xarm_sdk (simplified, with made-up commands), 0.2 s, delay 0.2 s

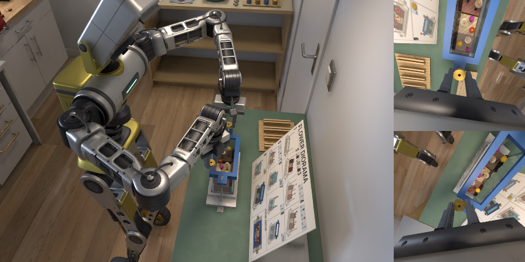R 397 -60 206, 0 0 -100, 58 81 0, 25. L 406 156 188, 0 1 -100, -99 -11 0, 27. Base. Camera 581 -750 1065, -23 67 -71, 96 30 -2
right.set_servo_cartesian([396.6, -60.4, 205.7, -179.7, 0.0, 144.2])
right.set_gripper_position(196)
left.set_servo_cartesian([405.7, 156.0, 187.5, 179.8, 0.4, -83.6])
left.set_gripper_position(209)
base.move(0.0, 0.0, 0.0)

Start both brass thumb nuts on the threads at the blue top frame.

right.set_servo_cartesian([416.7, -68.0, 206.9, -180.1, -0.1, 185.2])
right.set_gripper_position(151)
left.set_servo_cartesian([406.2, 155.6, 187.4, 179.9, 0.3, -83.7])
left.set_gripper_position(133)
